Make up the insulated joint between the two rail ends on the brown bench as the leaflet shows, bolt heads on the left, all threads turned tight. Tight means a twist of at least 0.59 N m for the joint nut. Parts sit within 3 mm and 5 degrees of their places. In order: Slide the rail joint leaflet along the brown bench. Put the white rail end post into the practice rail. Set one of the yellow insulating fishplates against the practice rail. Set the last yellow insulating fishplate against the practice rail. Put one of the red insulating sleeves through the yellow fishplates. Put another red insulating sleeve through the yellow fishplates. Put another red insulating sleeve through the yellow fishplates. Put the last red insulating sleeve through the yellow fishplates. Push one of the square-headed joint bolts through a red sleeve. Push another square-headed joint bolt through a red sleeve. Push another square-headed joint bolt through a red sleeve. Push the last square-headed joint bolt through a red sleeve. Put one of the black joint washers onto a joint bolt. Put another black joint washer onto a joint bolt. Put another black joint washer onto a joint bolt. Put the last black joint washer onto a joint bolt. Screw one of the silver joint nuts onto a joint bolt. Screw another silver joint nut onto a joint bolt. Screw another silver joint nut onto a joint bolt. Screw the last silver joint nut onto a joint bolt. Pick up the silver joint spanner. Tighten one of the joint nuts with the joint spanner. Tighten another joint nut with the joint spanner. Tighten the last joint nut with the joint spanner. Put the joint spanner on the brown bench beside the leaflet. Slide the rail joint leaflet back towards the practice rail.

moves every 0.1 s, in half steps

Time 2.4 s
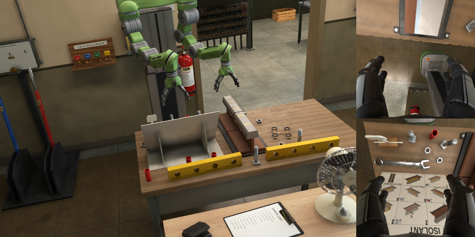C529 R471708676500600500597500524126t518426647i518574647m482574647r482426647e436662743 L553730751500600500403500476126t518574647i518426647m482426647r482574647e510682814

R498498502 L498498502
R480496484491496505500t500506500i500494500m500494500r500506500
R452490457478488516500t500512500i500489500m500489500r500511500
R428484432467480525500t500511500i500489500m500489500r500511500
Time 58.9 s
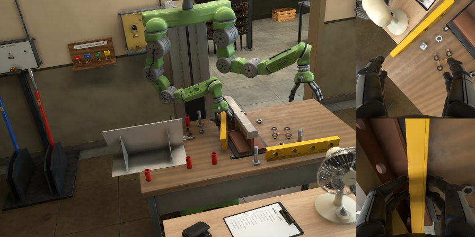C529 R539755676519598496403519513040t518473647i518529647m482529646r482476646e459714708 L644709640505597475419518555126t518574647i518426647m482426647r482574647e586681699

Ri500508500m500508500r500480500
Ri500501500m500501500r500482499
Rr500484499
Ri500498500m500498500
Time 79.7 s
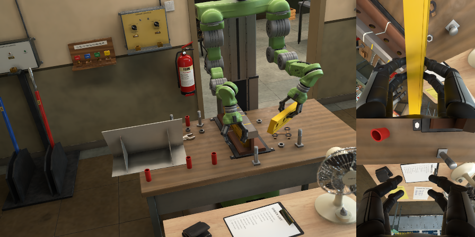C529 R544733593506594467599500517054t518465647i518535647m482535647r482465647e536699687 L614721630453588507571542443020t519518646i518482645m482482645r482518645e635676700

L447490565513460509500e487530571
L445488571514460505500
L442482577514460503500
L441482583512462499500
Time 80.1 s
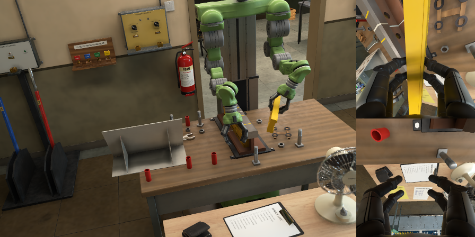C529 R544733593506594467599500517054t518465647i518535647m482535647r482465647e536699687 L603721644451587501582547469020t519518646i518482645m482482645r482518645e632682717

L441480587513468495500
L441482587513474493500
L443494585511478489500
L445512583511480487500
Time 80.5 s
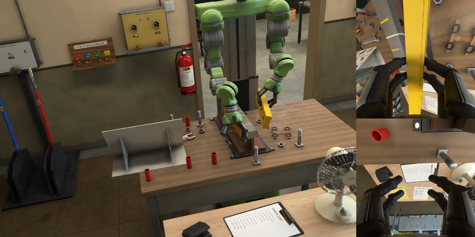C529 R544733593506594467599500517054t518465647i518535647m482535647r482465647e536699687 L592721661458591499590542489020t519518646i518482645m482482645r482518645e630688733

L454534578512484483500
L461552570510486481500
L470566559506486481500
L475574548504486484500
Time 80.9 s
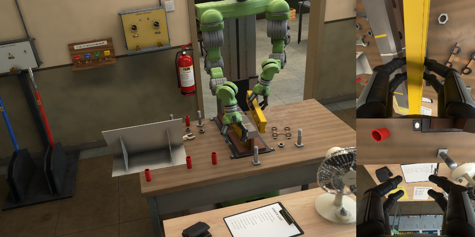C529 R544733593506594466599500517054t518465647i518535647m482535647r482465647e536699687 L585732673469595500595531500020t519518645i518482645m482482645r482518645e632691743

L481578530503490490500
L484574517
L487554507500498500500
L492532503
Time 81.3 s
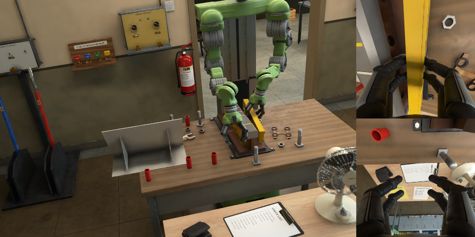C529 R544733593506594467599500517054t518465647i518535647m482535647r482465647e536699687 L581750677474597500596526505020t519518645i518482645m482482645r482518645e634697745

L496508500
hold
hold
L502490502
hold
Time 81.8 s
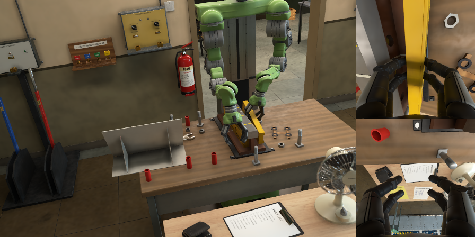C529 R544733593506594466599500517054t518465647i518535647m482535647r482465647e536699687 L581751677474597500596526505020t518518645i518482645m482482645r482518645e634698745

hold
L502496502498502498500
L502502500499504494500
L504508500499504492500
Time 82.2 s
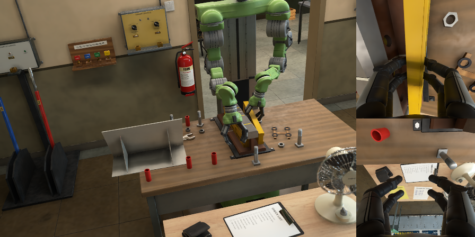C529 R544733593506594466599500517054t518465647i518535647m482535647r482465647e536699687 L581753677476597500597524503020t518518645i518482645m482482645r482518645e633698745

L504506498499504494500
L502502500500508496500
L500494500500512498500
L502492502500512500500
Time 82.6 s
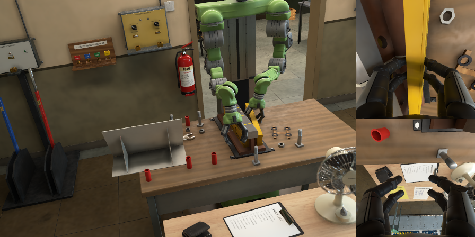C529 R544733593506594466599500517054t518465647i518535647m482535647r482465647e536699687 L582754676479598501598521497020t518518646i518482645m482482645r482518645e633699743

L502490504500512500500
L500490502500512500500
L500492502500512500500
L500492502500512500500
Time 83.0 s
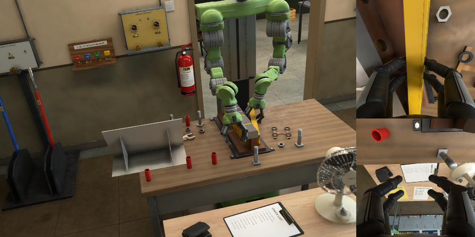C529 R544733593506594466599500517054t518465647i518535647m482535647r482465647e536699687 L582755677479598503597521489020t519518646i518482645m482482645r482518645e632699742

L502492502500512500500
hold
L502492502
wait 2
L500498502t500482493i500525489m500525489r500475489
Lt500501500i500501500m500501500r500499500
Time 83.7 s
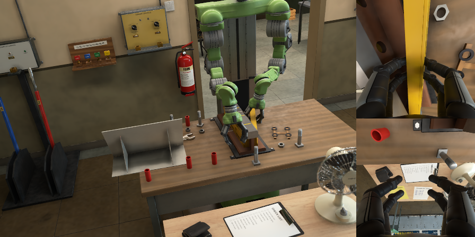C529 R544733593506594466599500517054t518465647i518535647m482535647r482465647e536699687 L582755676479598504597521485020t518518646i518482645m482482645r482518645e632699742

Li500499500m500499500r500501500
Lt500500499i500498500m500499500
Lt500500499i500498500m500498500r500500499
Lt500500499i500498500m500497500r500500499
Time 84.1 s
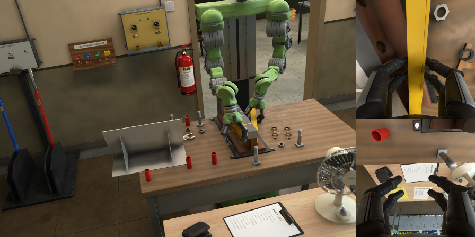C529 R544733593506594466599500517054t518465647i518535647m482535647r482465647e536699687 L582755676479598504597521485027t519523646i518480646m482481646r482522646e632699742

Lt500507499i500491500m500491500r500507499
Lt500513500i500486501m500486501r500514500
Lt500513500m500484501
Lt500506501m500484501r500507501
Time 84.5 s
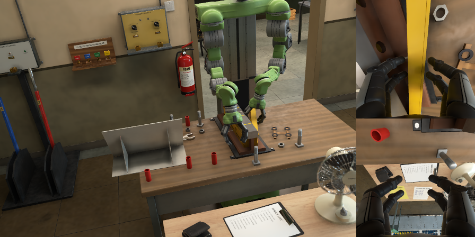C529 R544733593506594466599500517054t518465647i518535647m482535647r482465647e536699687 L582755676479598504597521485051t519535646i518468647m482473646r482534646e632699742

Li500497500m500486500
Lt500498500m500487499
Lm500488499r500499500
hold
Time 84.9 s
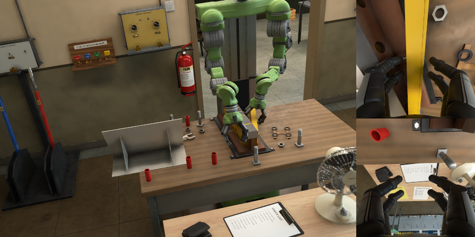C529 R545733593506594466599500517054t518465647i518535647m482535647r482465647e536699687 L583755676479598504597522485054t519535646i518465647m482467647r482535647e632699742

Lm500489499
Lm500489499
Lm500488499
L496482502
L504456502
L515442495496514502500
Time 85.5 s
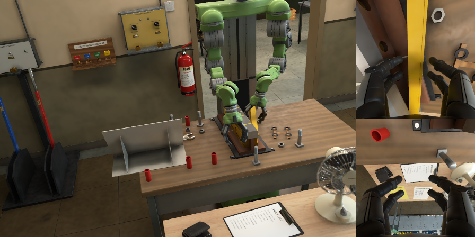C529 R544733593506594466599500517054t518465647i518535647m482535647r482465647e536699687 L583749676478598503596522485054t519535646i518465647m482462646r482535647e632698742

L528448483493538509500
L535468473488558515500
L535490471484568517500m500505501
L531504473480570518500m500509501
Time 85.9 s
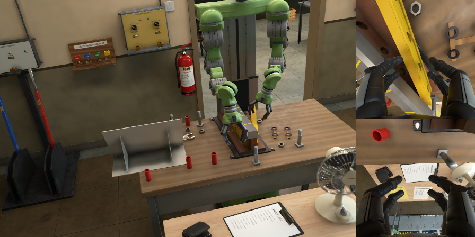C529 R544733593506594466599500517054t518465647i518535647m482535647r482465647e536699687 L589744671470595505579528446054t519535646i518465647m482458646r482535647e631697741

L527508475476572520500
L524508478474572519500m500505500
L522510478472570519500
L520516480472568521500
